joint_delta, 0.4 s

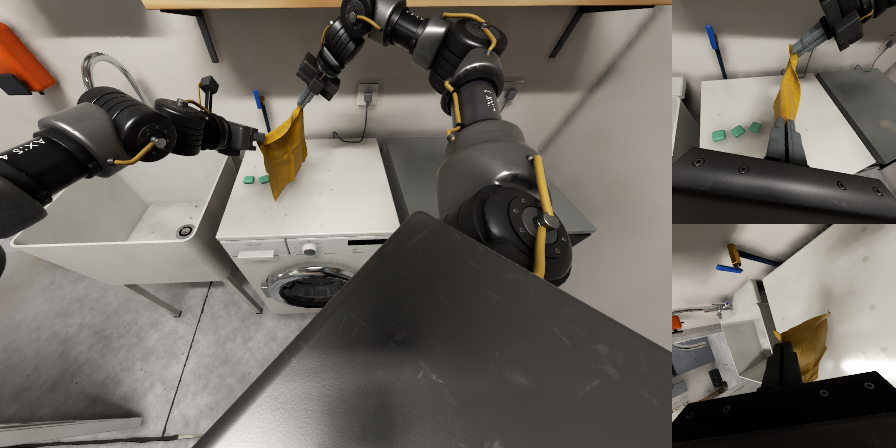R joints 109 63 -97 75 -62 11 160, 663 -512 274, 60 23 -77, -59 -52 -62, 2. L joints 100 -16 -100 58 -25 7 -77, 606 -311 271, 26 -81 -53, -95 -31 -1, 2. Torso joints 747. Camera 101 -56 586, 42 -45 -79, -74 -68 0

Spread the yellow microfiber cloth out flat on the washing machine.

R488493512446492536539498 L500500500500500499500498
